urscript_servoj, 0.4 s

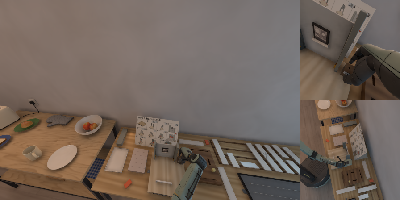R joints 72 15 83 30 -73 -33, 364 -487 77, 12 15 -98, 79 -61 1, 31, tips 19 22 148, 20 91 150, 8 52 89, -13 48 79. Torso joints 757. Base. Head -30 33. Camera 107 -45 957, 73 -41 -55, -50 -87 0
servoj([1.2631, 0.2575, 1.4522, 0.5176, -1.2655, -0.5817])
rq_move(186)
set_thumb([0.019, 0.022, 0.148])
set_index([0.020, 0.091, 0.150])
set_middle([0.008, 0.052, 0.089])
set_ring([-0.013, 0.048, 0.079])
set_torso([0.757])
set_base([0.000, 0.000, 0.0000])
set_head([-0.5184, 0.5782])

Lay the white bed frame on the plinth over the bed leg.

servoj([1.2742, 0.2736, 1.5161, 0.5110, -1.3400, -0.5505])
set_thumb([0.020, 0.021, 0.148])
set_index([0.019, 0.092, 0.150])
set_middle([0.008, 0.052, 0.090])
set_base([0.000, 0.000, 0.0002])
